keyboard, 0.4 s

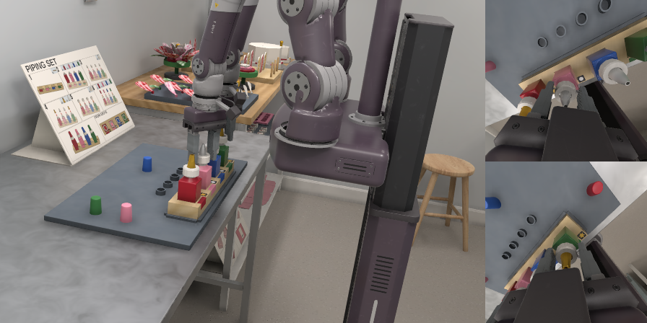R -14 468 1443, 0 100 0, 78 0 63, 46. L -52 467 1277, 1 100 0, 77 0 63, 46. Base. Camera 596, 3 35 94, 100 -10 0

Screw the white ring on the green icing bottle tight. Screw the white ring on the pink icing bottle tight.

R> q48 L> s1 k1 q47
